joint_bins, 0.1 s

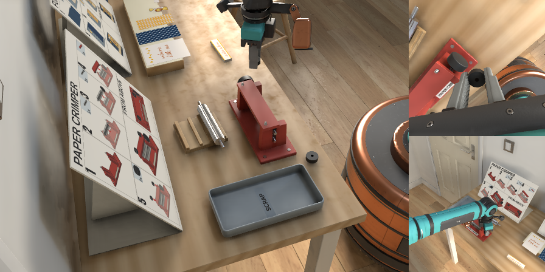R joints 19 1 104 0 75 -158, 627 -194 114, 1 0 -100, -66 -75 0, 25. Camera 1067 576 765, -24 -65 -72, -91 42 -7

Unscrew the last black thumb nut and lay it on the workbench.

129 129 135 128 120 127 36
